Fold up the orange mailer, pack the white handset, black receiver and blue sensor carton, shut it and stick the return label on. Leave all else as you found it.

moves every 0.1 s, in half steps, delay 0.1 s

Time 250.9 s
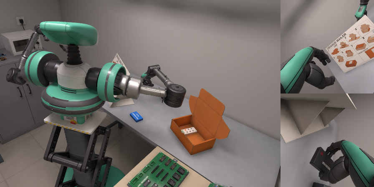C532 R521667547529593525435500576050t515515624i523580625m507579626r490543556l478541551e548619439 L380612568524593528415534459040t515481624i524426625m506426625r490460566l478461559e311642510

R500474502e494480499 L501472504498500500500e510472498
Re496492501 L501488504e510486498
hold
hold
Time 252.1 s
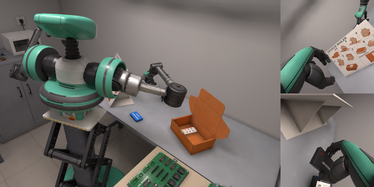C532 R527663541530593523439500579050t515515624i523580625m507579626r490543556l478541551e547615433 L387608569526593525413534463040t515481624i524426625m506426625r490460566l478461559e316636512

B488477434
B486475426
B485474422
B485474419
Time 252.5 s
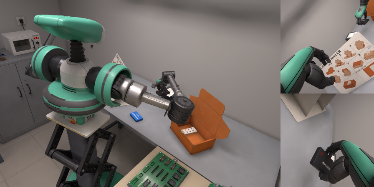C532 R549663512533593517455500589050t515515624i523580625m507579626r490543556l478541551e548615404 L416608565530593520408534480040t515481624i524426625m506426625r490460566l478461559e333636522

Rt498512498 B485474419
B486475422
B487477429
B489480438
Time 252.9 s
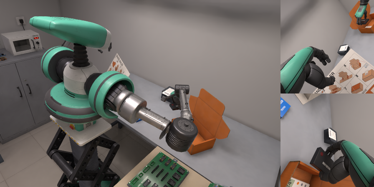C532 R566663474536593509475500597050t514515624i523580625m507579626r490543556l478541551e541615368 L448608554533593513406534501040t515481624i524426625m506426625r490460566l478461559e358636531

B491483450
B494487463
Rt500513499m499489497 B496492477
hold
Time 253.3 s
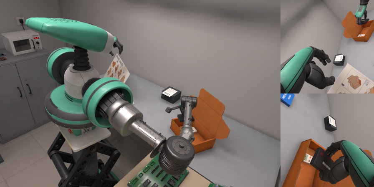C532 R572663449537593505488499599050t514515624i523580625m507579626r490543556l478541551e533615346 L465607544535593509407533513040t515481624i524426625m506426625r490460566l478461559e376636533

B500499497
B501499498
B501498496
B501497494
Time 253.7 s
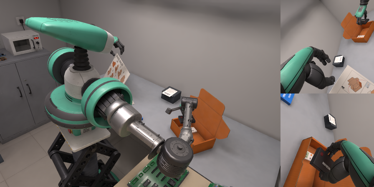C532 R572663447537593504490500599050t514515625i523580625m506579626r490543556l478541551e531615343 L467608544535593508407534514040t515481624i524426625m506426625r490460566l478461559e378636534

B501496492
B502495490
B502494489
B502493488
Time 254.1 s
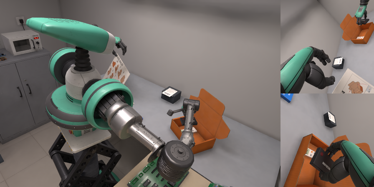C532 R574663443537593503492500600050t514515625i523580625m506579626r490543556l478541551e531615340 L471607542535593508407534516040t515481624i524426625m506426625r490460566l478461559e382636534

B502493487
B503493485
B503492484
B503491483
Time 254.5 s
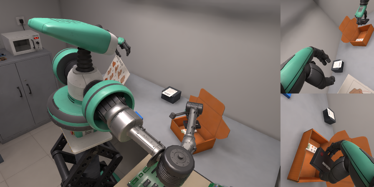C532 R577663436538593502496500600050t514515625i523580625m506579626r490543556l478541551e530615335 L478607539535593506408534520040t515481624i524426625m506426625r490460566l478461559e388636534

B503491483
B503491482
B503491481
Rt501513498 B503490480
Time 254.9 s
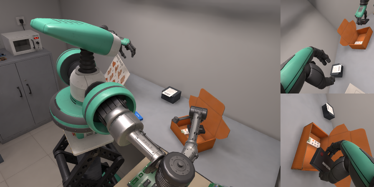C532 R581663427538593500501500600050t514515625i523580625m506579626r490543556l478541551e529615329 L487608535536593505409534524040t515481624i524426625m506426625r490460566l478461559e396636535

B503490480
B503490481
B503491481
B503491482
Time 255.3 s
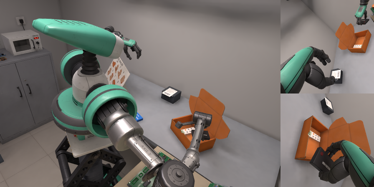C532 R584663417538593498506500600050t515515624i523580625m506579626r490543556l478541551e527615321 L496608529536593503410534529040t515481624i524426625m506426625r490460566l478461559e405636534

B503491482
B503491483
B503491483
B503492484
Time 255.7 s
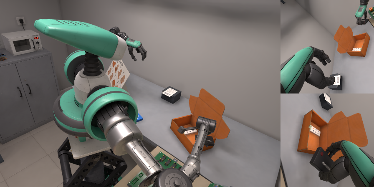C532 R586663408537593496511500599050t515515624i523580625m506579626r490543556l478541551e524615315 L504608524536593501412534533040t515481624i524426625m506426625r490460566l478461559e414636534

B503493485
B502493487
B502494488
B502495490
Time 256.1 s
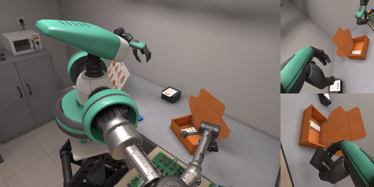C532 R588663400537593495515500599050t515515624i523580625m506579626r490543556l478541551e522615310 L510608520536593499413534537040t515481624i524426625m506426625r490460566l478461559e421636533

Rt499513498m501489497 B502496491
B501496493
B501497494
B501498496
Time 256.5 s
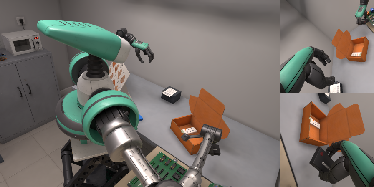C532 R589663396537593494517500598050t515515624i523580625m507579626r490543556l478541551e521615307 L514608517536593499414534539040t515481624i524426625m506426625r490460566l478461559e426636532

hold
hold
hold
hold
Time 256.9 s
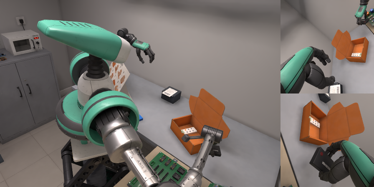C532 R589663395537593494518500598050t515515624i523580625m507579626r490543556l478541551e520615306 L515608517536593498414534539040t515481624i524426625m506426625r490460566l478461559e427636532

hold
hold
hold
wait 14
R495512542500484500500
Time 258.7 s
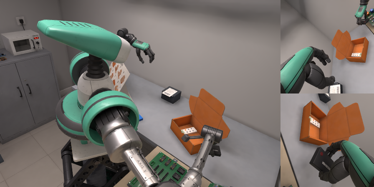C532 R589663395537593493518500598050t515515624i523580625m507579626r490543556l478541551e521615306 L515608517536593498415534539040t515481624i524426625m506426625r490460566l478461559e427636532

R491524584500466500500
R487532612500456500500
R489530611500456500500
R487530612500456500500
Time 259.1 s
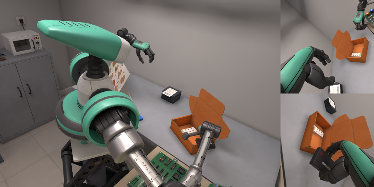C532 R587668411537593502496500600050t515515624i523580625m507579626r490543556l478541551e526627314 L515608517536593498414534539040t515481624i524426625m506426625r490460566l478461559e427636532

R489530609500456500500
R494530608500460500500
R504536606500468500500
R517548599500482500500
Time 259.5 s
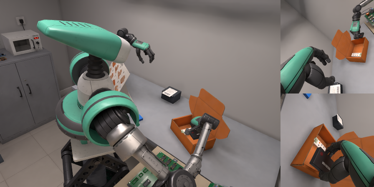C532 R586674433535593512468500595050t515515624i523580625m507579626r490543556l478541551e535638333 L515607517536593499414534539040t515481624i524426625m506426625r490460566l478461559e427636532

R524564585
R522586552
R516600523501500498500
R507590503
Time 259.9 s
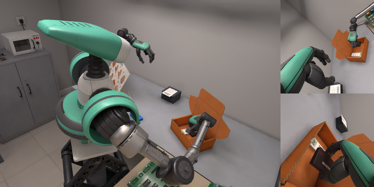C532 R590688448534593514462500593050t515515624i523580625m507579626r490543556l478541551e539644351 L515608517536593498414534539040t515481624i524426625m506426625r490460566l478461559e427636532

R501568498
R501546498
R500540498 L502504500498498500500t500503500i500497500m500497500
R500528500 L512532491487484505500t500508500i500492500m500492500
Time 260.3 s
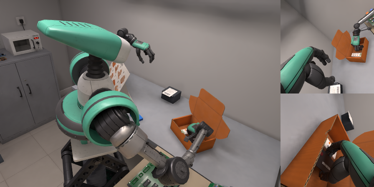C532 R591701448535593514462500592050t515515624i523580625m507579626r490543556l478541551e536648354 L515608517536593498414534539040t515481624i524426625m506426625r490460566l478461559e427636532

R500520500t499510499m500492498 L524564480476470512500t500513500i500486500m500486500
R501510498t500503500i500499500m500497500 L530582472471462515500t500517500i500483500m500483500
Rt500499500i500501500m500501500 L532584472470460513500t500514500i500487500m500487500
Rt500499500i500502500m500501500 L532584472470460513500
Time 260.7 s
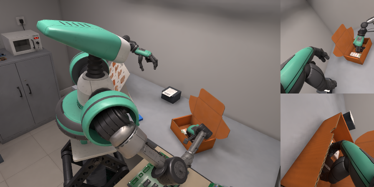C532 R591704448535593515462499592051t515514624i523580625m507579626r490543556l478541551e535650355 L519620512530595490406531516071t515496625i524410625m506410625r490460566l478461559e425641529

Rt500498500i500503500m500502500 L533584474468460514500
Rt500498500i500504501m500502500 L533584474468460514500
R500498498t500494500i501507501m500506500r500499501l500499501 L533584474468460514500
R498460499t500494500i501511501m500507500r500499502l501498503 L532584472471460515500
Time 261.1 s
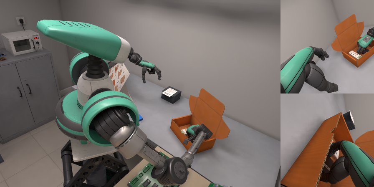C532 R591704448534593515462499592055t515511624i523581625m507582626r490543556l478541551e535650355 L525637507526594477404522484081t515502625i524406625m506406625r490460566l478461559e422647524

R495414497i501511500r500498506l501498505e519472477 L531584474471460515500
R497382488i500503500r500499504e523460468 L525584476470460513500
R500384473500502502500i500498500m499501500 L514584480470462513500
R509402449504514507500i500496500r500498503l500500502 L493588487479472509500
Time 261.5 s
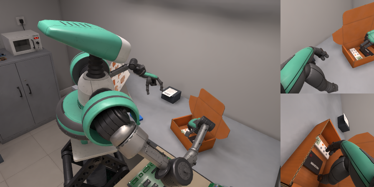C532 R590688447535593514462500593068t515506624i524591626m507588626r490541561l479539556e538645351 L531654501525590465411507455081t515502625i524406625m506406625r490460566l478461559e423653519

R519424424505526513500r500498503 L474592496489484505500
R527442403506532517500r500499503l500500502 L454592505
R528450393508532517500r500500502l500500502 L443590509
R530454390508530517500 L437588511
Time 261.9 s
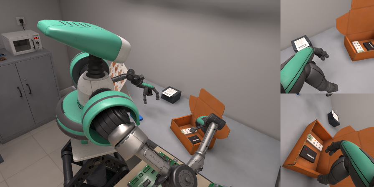C532 R594673431529595512479494598067t515506624i524588626m506588626r490539564l479539558e538640339 L525672501526588460416500446081t515502625i524406625m506406625r490460566l478461559e413658510

R530456392508530517500r500500502l500500502 L438586508
R527460403506528515500r500501501 L444576505
R522468419505524513500r500501501 L449564500
R516476439504518509500 L460548497
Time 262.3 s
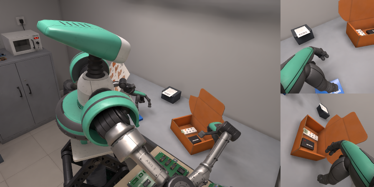C532 R599665411522597512500488599067t515506624i524588626m506588626r490540566l478539560e533634325 L513688502526588460415500447081t515502625i524406625m506406625r490460566l478461559e397654500

R514482456502512508500 L470534495
R507490476501506504500 L485518497
hold
R500500500
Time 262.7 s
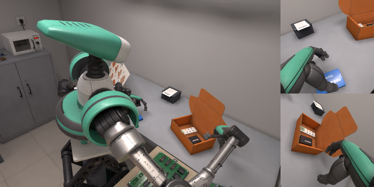C532 R601662403518597513508486599067t515506624i524588626m506588626r490540566l478539560e530631320 L508694501526588460415501447081t515502625i524406625m506406625r490460566l478461559e391652495

hold
hold
L483516496500498500500t500496500i500504500m500504500
L467532491500496500500i500502500m500502500
